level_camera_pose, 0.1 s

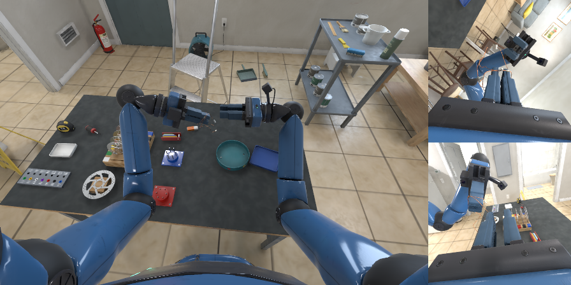R 31 454 462, -100 4 7, 7 0 100, 18. L -28 439 417, 94 35 -3, 33 -85 42, 7. Base. Camera 1642, 0 81 59, 100 0 0
R508614366400504507507500600018 L493610354594535497533415542007 B500500500

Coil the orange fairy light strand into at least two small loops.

R511614365400504507507500600018 L493610354594535497533415542009
